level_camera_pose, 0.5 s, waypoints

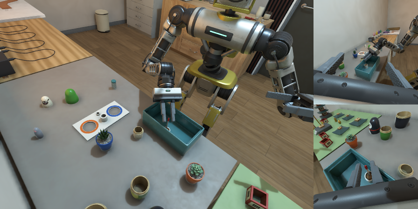R 95 469 425, 11 54 -83, -99 0 -14, 24. L 406 295 372, -97 7 23, 24 33 91, 110. Base. Camera 572, 7 68 73, 99 -10 0
R524617356511554417401500486024 L601574343403507523524533591110 B500500500

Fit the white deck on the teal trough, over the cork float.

R516607363506556417400500492029
